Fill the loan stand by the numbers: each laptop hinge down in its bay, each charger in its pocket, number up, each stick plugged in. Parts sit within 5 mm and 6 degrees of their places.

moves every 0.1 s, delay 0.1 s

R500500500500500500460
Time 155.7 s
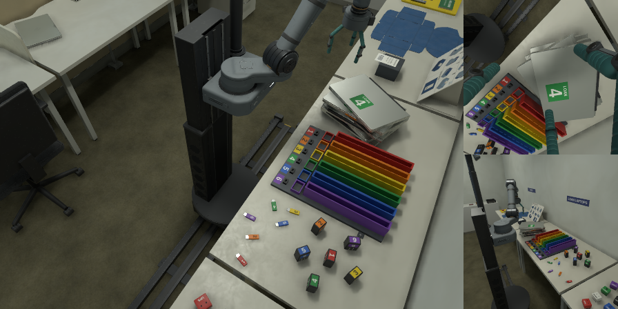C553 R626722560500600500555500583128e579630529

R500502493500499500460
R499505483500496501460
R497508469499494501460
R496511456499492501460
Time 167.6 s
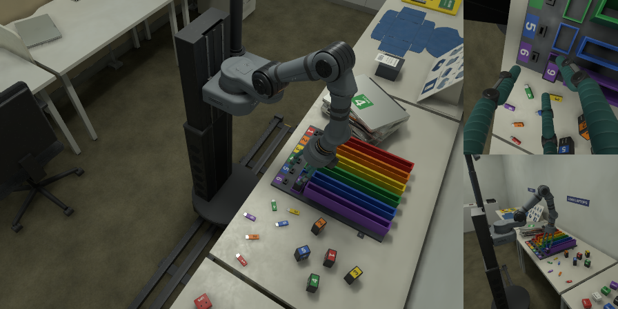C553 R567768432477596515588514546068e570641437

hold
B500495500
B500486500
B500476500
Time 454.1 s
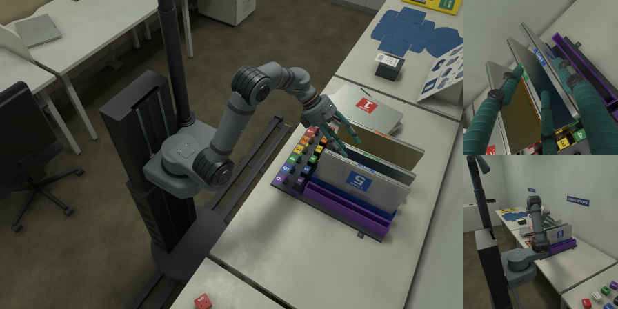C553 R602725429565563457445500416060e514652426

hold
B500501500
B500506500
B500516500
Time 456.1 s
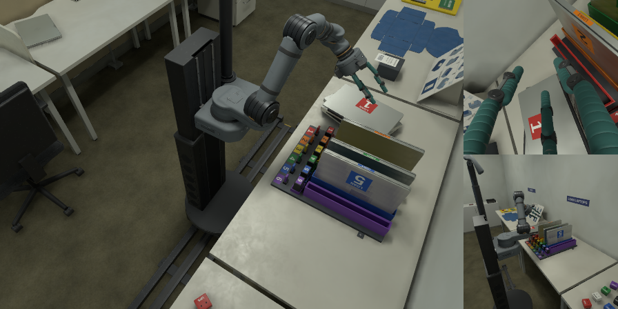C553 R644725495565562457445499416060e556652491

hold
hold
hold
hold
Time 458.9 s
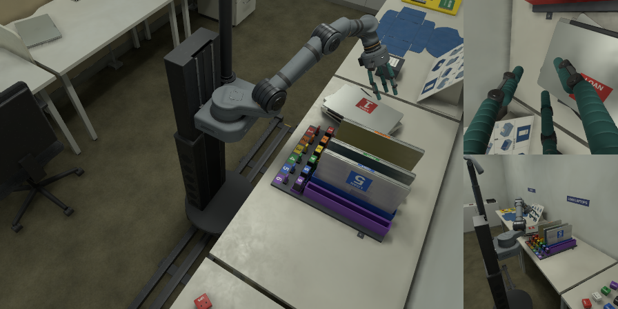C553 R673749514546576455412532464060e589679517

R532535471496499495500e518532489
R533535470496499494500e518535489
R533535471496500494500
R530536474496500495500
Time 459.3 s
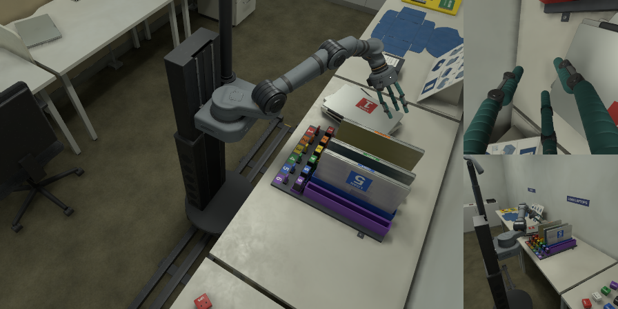C553 R687764501551570450414536463060e597695513

R525535480497499496500
R513529489498499497500
R501522500
R491511510
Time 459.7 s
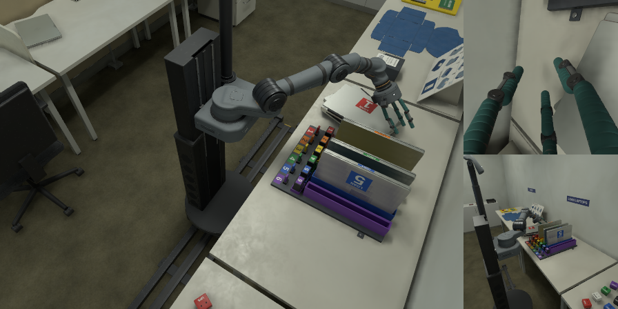C553 R691776498554567448416537461060e601706513

R483504516
R477500522
R472501528
R469502531
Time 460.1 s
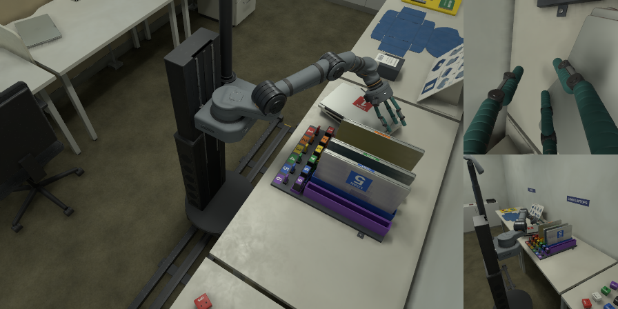C553 R682776507555566449416538461059e596703516

R470502530e483494514
R470502529e484497515
R471502528
R476500524
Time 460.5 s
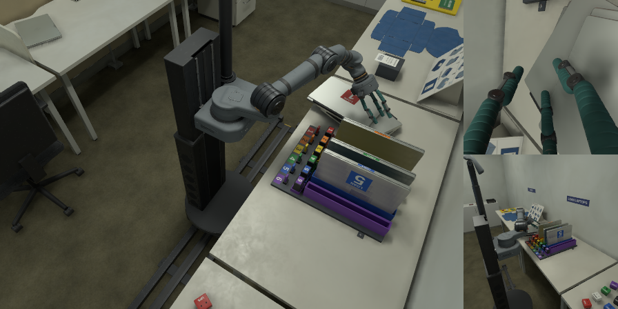C553 R671776517555566449416538461059e589701522

R482496517500500501500
R489485510498499502500
R493476506495498503500
R490478510490495504500
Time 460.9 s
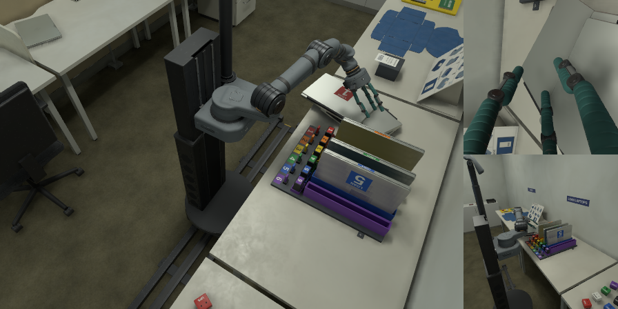C553 R665770522554566447417535457060e586696526

R484485515486493505500
R481490519483492506500
R480492519483493506500
R480494519483493506500
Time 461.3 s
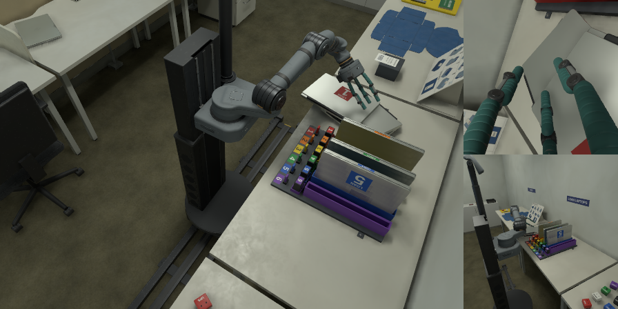C553 R657764531556556439421514440060e582694536

R480495519483492506500
R480495519483492505500
R479495520483492505500
R479496520483492506500
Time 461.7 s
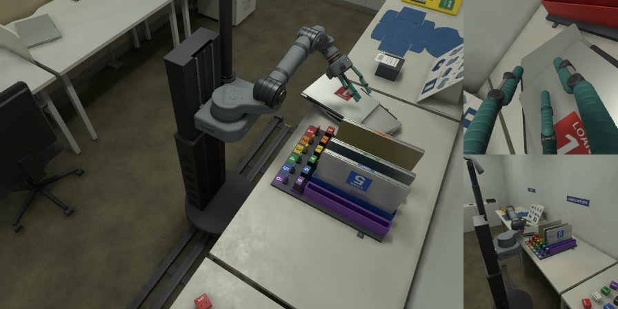C553 R648762539560545433429490430060e577695547

R480497520484493506500
R480497520484492506500
R480498520483492506500
R480498520483492506500
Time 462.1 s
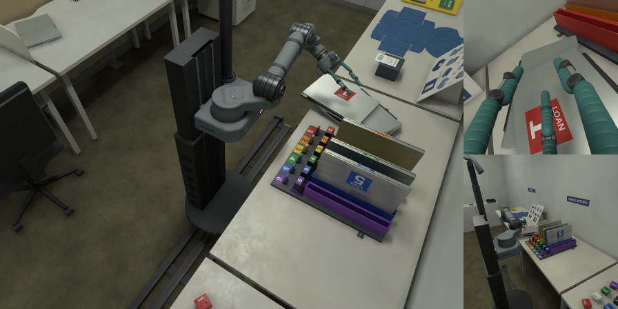C553 R640761547564535431439469427060e571698558

R480499520483492506500
R480499520484492506500e483511519
R480499520484492505500
R480500520484492505500
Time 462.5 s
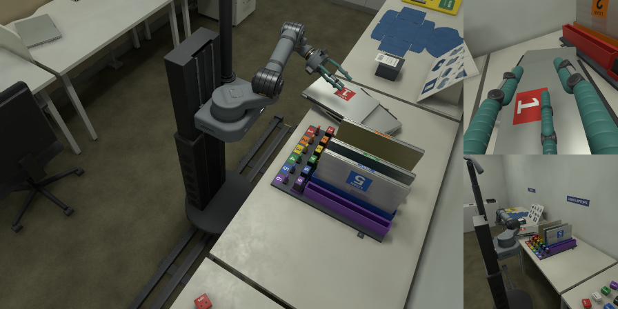C553 R630760557570523433453444432060e563702567

R480500520483492506500
R481500520483492506500
R481501520484492506500
R480502519484493506500
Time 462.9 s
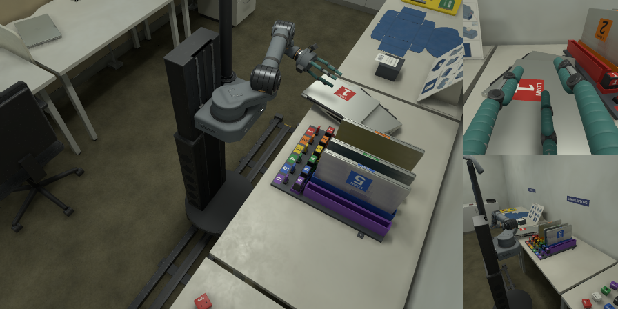C553 R622761566577513437467424444060e555705575

R480503521484492506500
R480505521484492506500
R481506521483492506500
R481507520483492506500
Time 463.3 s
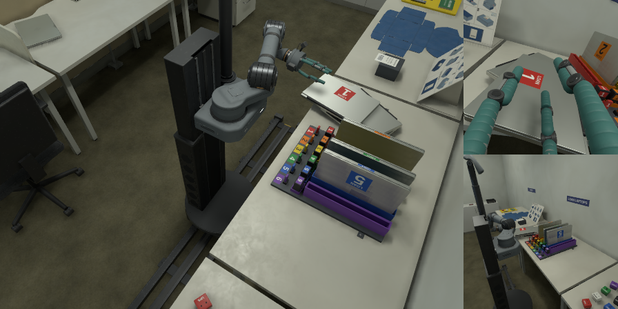C553 R614762574582506443479411459060e546710582

R481507520484491506500
R481508520484491506500
R481509520484492506500
R482510520484492506500
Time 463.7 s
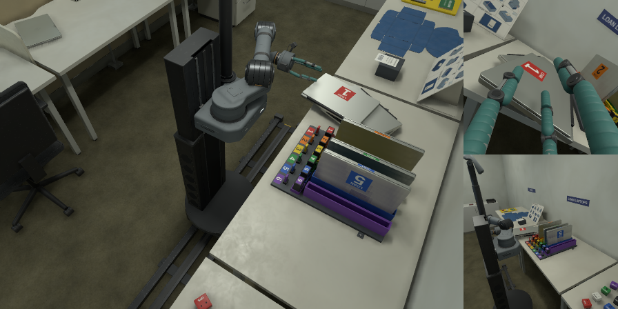C553 R606766582589501454491402481060e536714588

R483511519485492506500
R486509515488494504500
R489506511491496503500
R495503506495497502500
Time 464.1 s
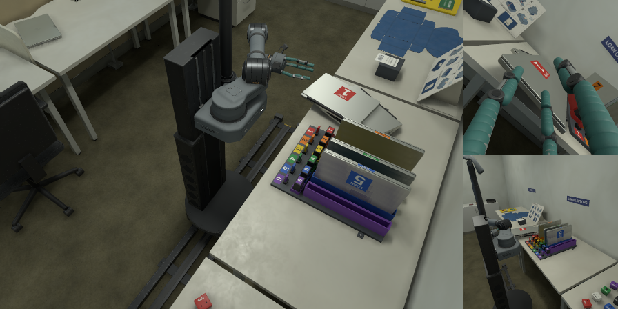C553 R599770590593499462499400500060e529718591

hold
hold
R500500500
R500502501500501500500
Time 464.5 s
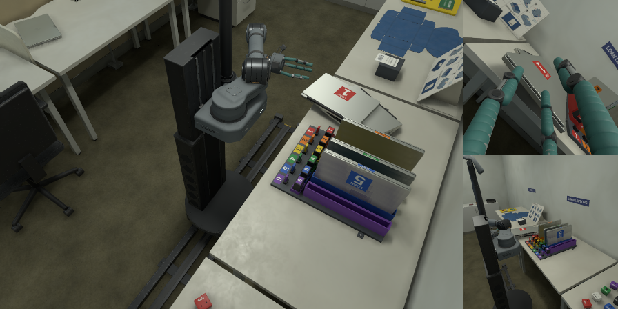C553 R599770590593499463500400501060e529718591

R504509503501504501500
R508516505502507502500
R511522506502508503500
R512526508502509504500
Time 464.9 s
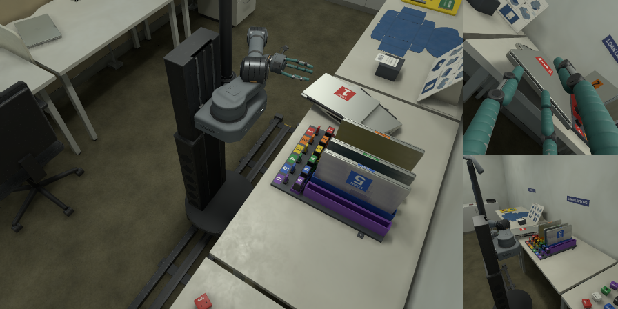C553 R603778592588503453503400498060e532726592

R513525507502509504500
R519519499501506503500
R526512490501503501500
R534506482501501501500
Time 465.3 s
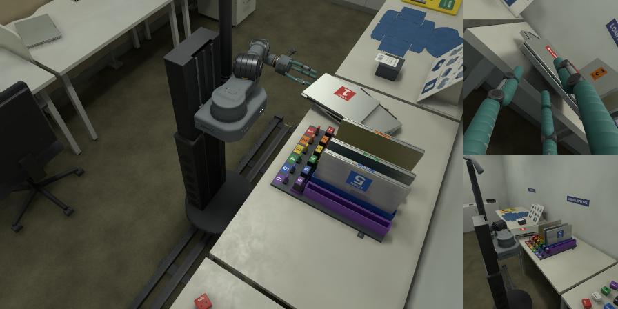C553 R610784591583507445505400496060e536740589

R539502478
R540500476
R537500476
R530500481e525498486
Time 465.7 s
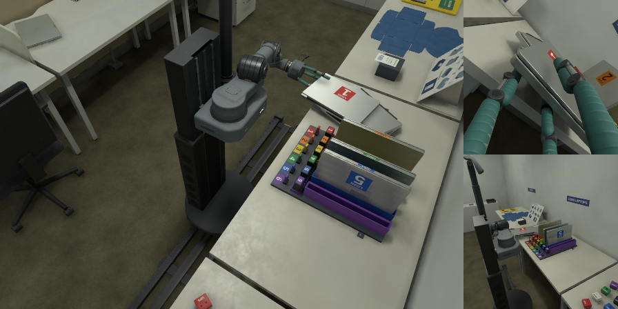C553 R627785580583507445506400496060e549736584

R521500487
R511500493
hold
hold
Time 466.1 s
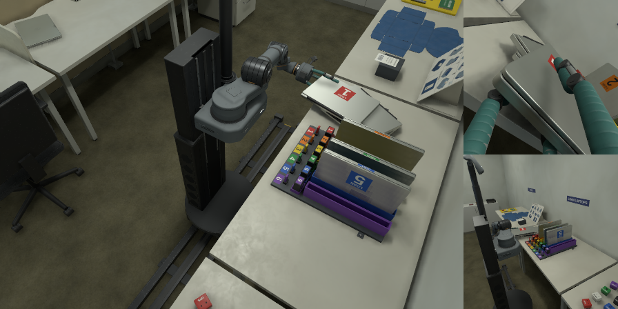C553 R633785577583507445506400496060e554736581

hold
R500500500500500500460
R500500500500500500460
R500500500500500500460
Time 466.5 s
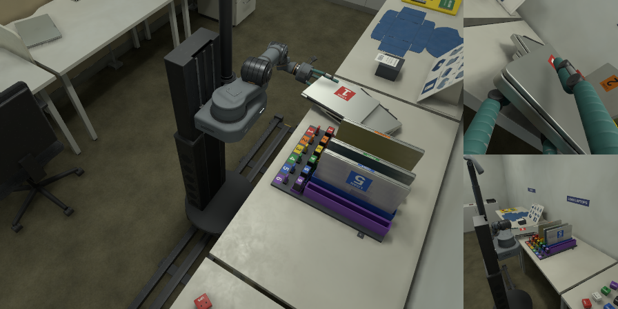C553 R633785577583507445506400496050e554736581

R500500500500500500460
R500500500500500500460
R500500500500500500462
hold
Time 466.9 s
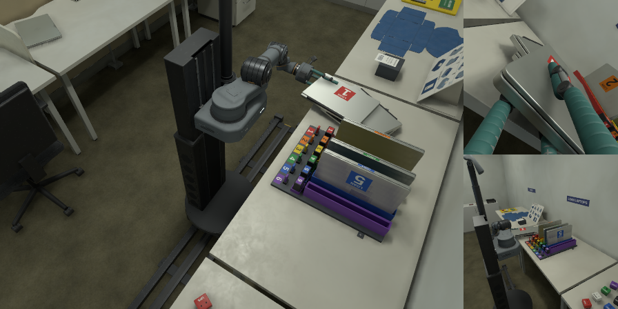C553 R633784577584505445505400497035e554737581

hold
hold
R500502501
hold
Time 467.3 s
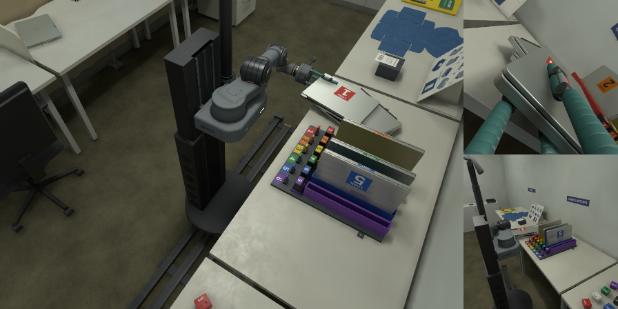C553 R632784576584502446502400499032e553739581

R501500501503501503500
R501497501502501503500
R501495502502501502500
R501494502501501501500
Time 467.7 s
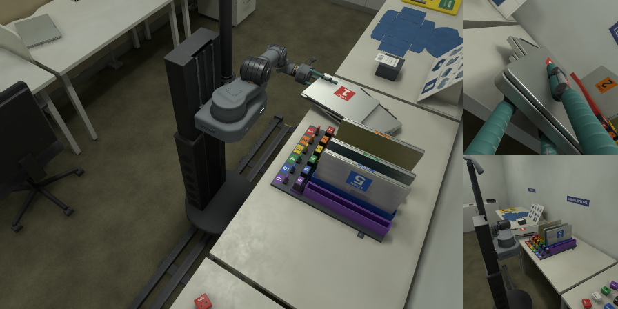C553 R633783576583502445502400499031e553738581

hold
R500497501
hold
hold
R500487499
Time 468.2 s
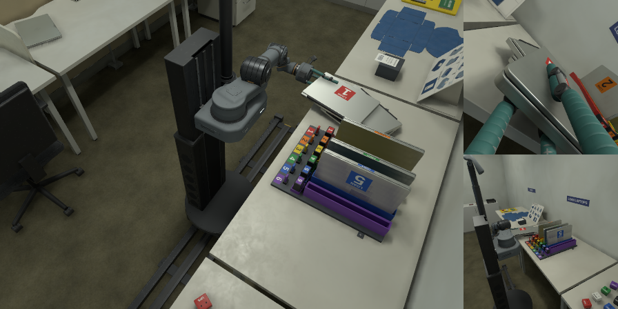C553 R633783576583503445502400499031e554738581

R502476497502501499500
R511464490506502496500
R518458483508502494500
R523454478508503493500
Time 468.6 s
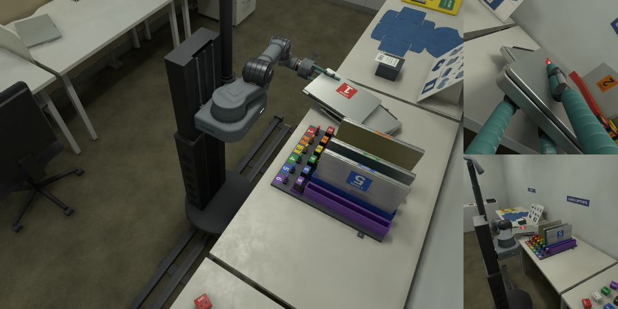C553 R636773574583507444500401486030e559719580

R523452476508504492500
R522453475509504491500
R522454475510503491500
R522455472510504491500
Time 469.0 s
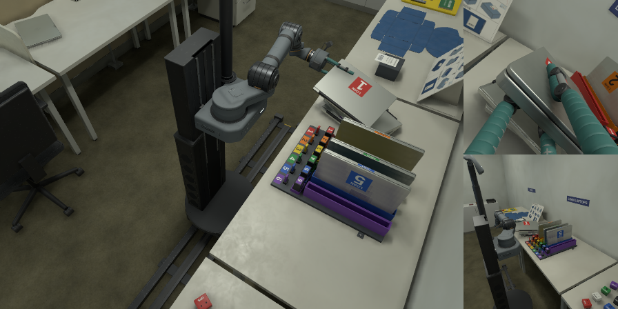C553 R648752563582513444488408462030e567700570

R521457470510504491500
R520459469510504491500
R519459468510503491500
R518461465510504491500
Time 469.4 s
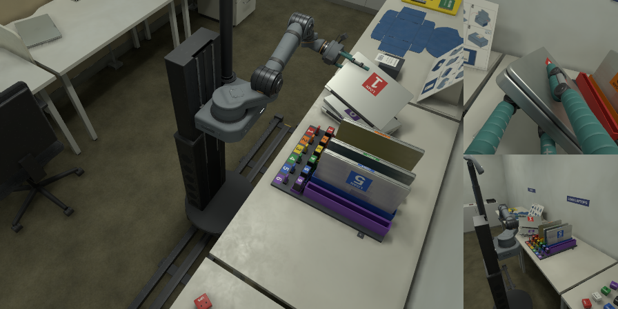C553 R657736550580517443476422442030e572684555

R516463463510504490500
R515466461510504490500
R515469461510504490500
R514471459511504490500
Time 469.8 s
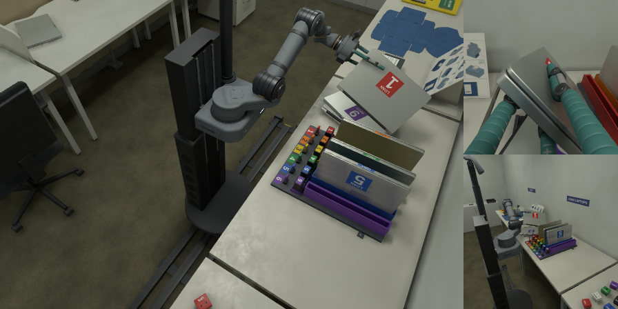C553 R664724535580520444465438429030e575672539

R512474457511504490500
R511476455511503490500
R510479453511504490500
R509483452510504489500
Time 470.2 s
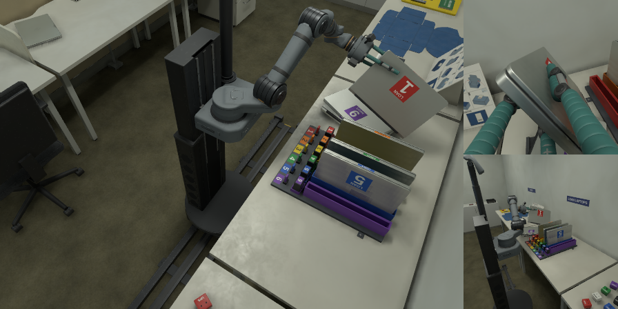C553 R671714514581523445454465418030e575663522

R507486451510504489500e501495463
R506488450510504489500
R503490448510504489500
R497492448508503491500
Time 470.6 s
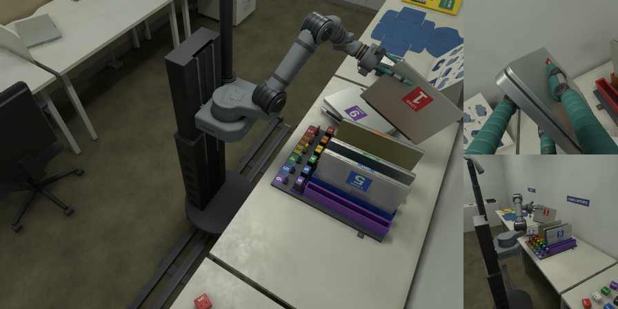C553 R674710492581522446447489416030e574660504

R490493451506502493500
R481494451503502495500
R475496456
R477499466498502498500
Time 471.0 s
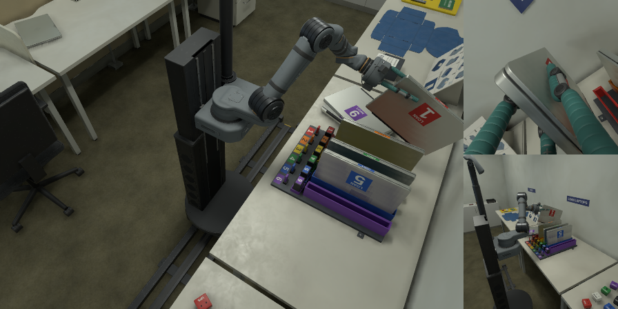C553 R669710473582522447446500416030e567655489

R484502479
R493500492
hold
R499495501
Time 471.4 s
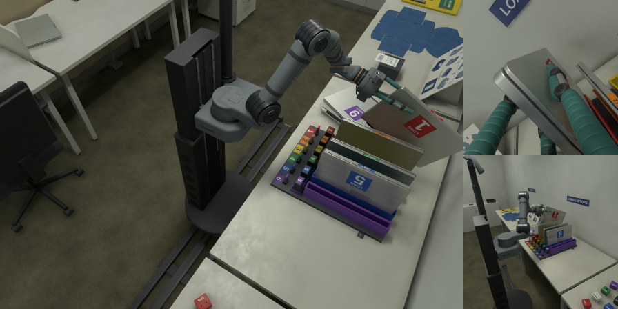C553 R663712464581522446445499417030e565654486

hold
R498496500498500497500
hold
R500501500499499497500
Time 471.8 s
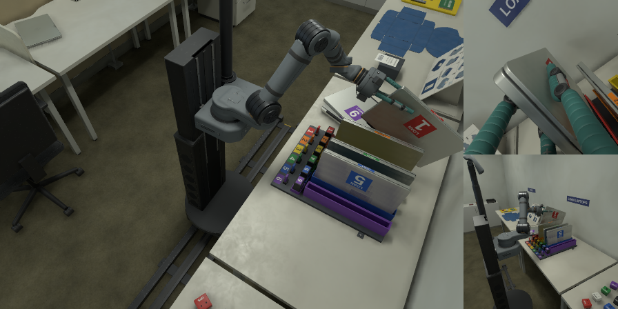C553 R663712465581521446444499417030e566654486

R504509498
R501514499
R493513504498500498500
R485511511
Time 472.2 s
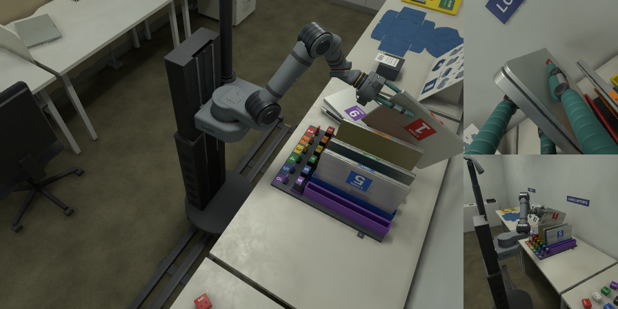C553 R664717464582520446445500416030e569658487

R479510514
R478514515
R478515514
R479516513
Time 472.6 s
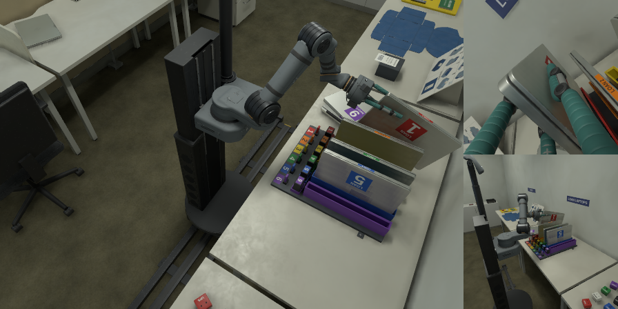C553 R656723470583517447446500416031e569660494

R480517512
R482517511
R484516510
R486514507
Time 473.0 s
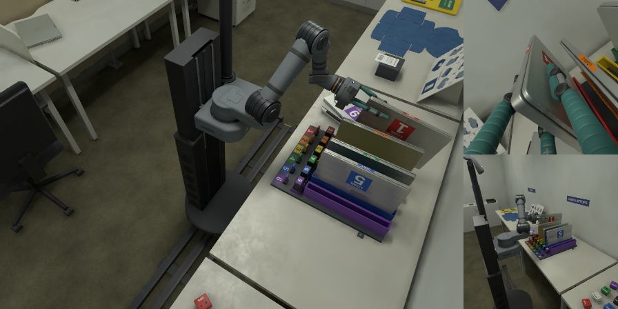C553 R648730475583517447446500416031e569664501

R488512506
R489510506
R487507508
R484503510
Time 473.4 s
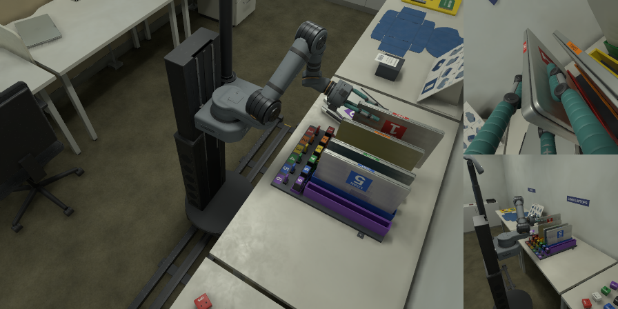C553 R643737479583518447446500416031e569667507

R481500512
R480498513
R482497512
R487495508
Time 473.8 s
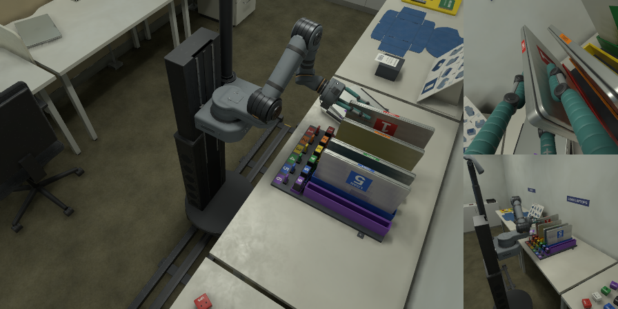C553 R636737483582520447445500416031e565666512

R491497506
hold
hold
hold
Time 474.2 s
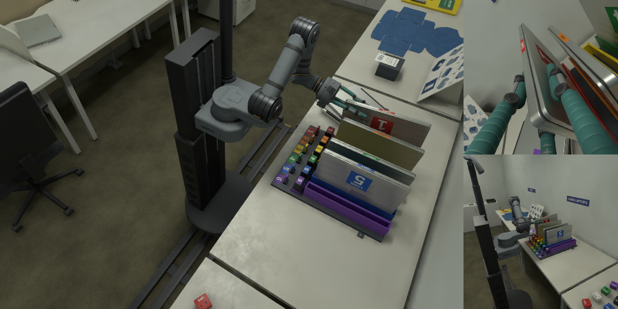C553 R634737484582518447446500416030e564666513

R500502501502500503500
R504507499503500506500
R506511497504500507500
R505514497505500506500
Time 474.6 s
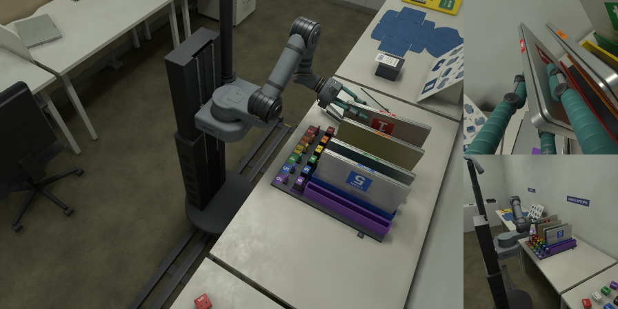C553 R637740483581525447445500416030e565664509

R502515499504500505500
R500515501502500504500
R498512502501499503500
R497509502501499502500
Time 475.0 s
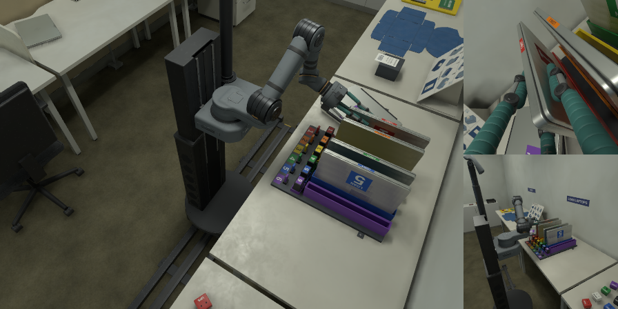C553 R639748481579534449446501416031e568666507

hold
R499502501
hold
hold
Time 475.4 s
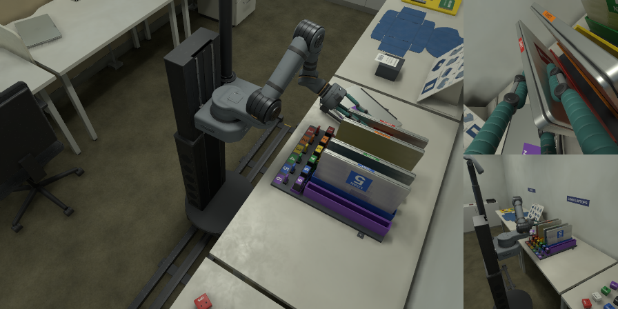C553 R638748482579534449446501416030e568666508

R500504501502500503529
hold
hold
hold
